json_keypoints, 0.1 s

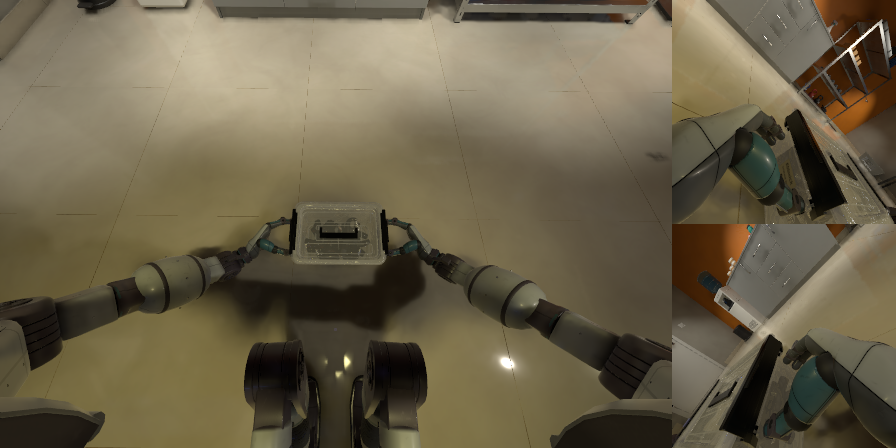R 584 -184 104, 3 98 -21, 100 -4 -7, 100, tips 22 -2 153, 30 118 155, 6 118 155. L 584 165 104, -1 -98 -21, -100 -1 7, 101, tips 22 3 153, 30 -118 155, 6 -118 154. Base. Head 0 69. Camera 322 0 918, 36 0 -93, 0 -100 0
{"right": {"points": [580.3, -301.7, 128.7, 524.0, -181.8, 107.7, 643.5, -186.9, 99.9], "thumb": [21.6, -2.5, 152.9], "index": [29.6, 117.8, 155.1], "middle": [5.7, 117.8, 154.7]}, "left": {"points": [584.5, 282.6, 128.7, 523.4, 164.7, 108.2, 643.8, 165.6, 99.5], "thumb": [21.6, 2.9, 153.4], "index": [30.2, -118.3, 154.8], "middle": [5.7, -118.1, 154.2]}, "base": [0.0, 0.0, 0.000], "head": [0.001, 1.199]}

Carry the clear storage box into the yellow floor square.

{"right": {"points": [580.1, -284.6, 139.1, 523.8, -164.7, 117.8, 643.7, -170.1, 109.7], "thumb": [21.4, -2.2, 153.3], "index": [29.6, 117.9, 154.2], "middle": [5.8, 117.6, 154.6]}, "left": {"points": [584.3, 265.5, 139.3, 523.6, 147.6, 118.2, 643.8, 148.8, 109.3], "thumb": [21.1, 2.3, 153.4], "index": [30.9, -118.5, 154.8], "middle": [5.7, -118.3, 154.2]}, "base": [-0.2, 0.1, 0.000], "head": [0.004, 1.198]}
